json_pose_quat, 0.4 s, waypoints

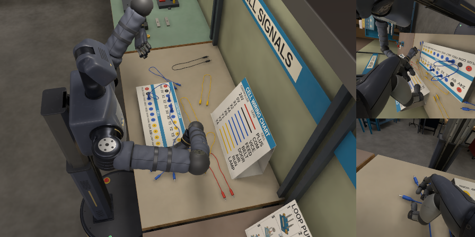R 341 -133 44, -3 -45 -89, -100 6 1, 13, tips 17 27 107, 17 67 108, 7 43 74, -10 40 66, -21 39 60. L 299 421 291, 51 -25 -82, 40 92 -3, 14, tips 18 -27 106, 17 -67 108, 7 -44 74, -10 -41 66, -21 -39 59. Base. Camera 199 -857 1385, 12 60 -79, 98 -19 1
{"right": {"position": [0.341, -0.133, 0.044], "rotation": [0.171, 0.666, -0.708, 0.157], "gripper": 0.013, "thumb": [0.017, 0.027, 0.107], "index": [0.017, 0.067, 0.108], "middle": [0.007, 0.043, 0.074], "ring": [-0.010, 0.040, 0.066], "little": [-0.021, 0.039, 0.060]}, "left": {"position": [0.299, 0.421, 0.291], "rotation": [0.287, 0.191, 0.936, -0.074], "gripper": 0.014, "thumb": [0.018, -0.027, 0.106], "index": [0.017, -0.067, 0.108], "middle": [0.007, -0.044, 0.074], "ring": [-0.010, -0.041, 0.066], "little": [-0.021, -0.039, 0.059]}, "base": [0.000, 0.000, 0.000]}

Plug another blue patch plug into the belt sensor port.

{"right": {"position": [0.329, -0.149, 0.022], "rotation": [0.171, 0.663, -0.711, 0.157], "middle": [0.006, 0.044, 0.074], "little": [-0.021, 0.039, 0.059]}, "left": {"thumb": [0.018, -0.026, 0.107], "middle": [0.007, -0.043, 0.074], "little": [-0.021, -0.040, 0.059]}}
